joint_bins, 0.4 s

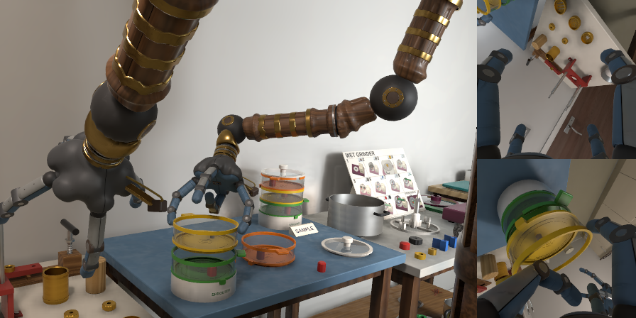R joints -24 12 9 69 43 -87 -101, 523 108 158, -25 66 -71, -26 66 71, 56, tips 0 34 122, 84 -1 181, 0 110 179, -84 0 181. L joints 103 70 -139 105 -2 -5 56, 524 469 260, 72 -26 -64, -60 22 -77, 195, tips 0 110 179, 110 0 179, 0 -110 179, -110 0 179. Torso joints 696. Base. Camera -138 949 480, 56 -81 -16, -82 -57 5

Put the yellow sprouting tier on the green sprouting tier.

128 132 126 122 127 126 123 73 128 128 128 128 128 128 128 128 128 128 128 128 128 128 128 128 128 128 128 255 128 128 128 128 128 128 128 128 128 128 128 128 128 128 128 128
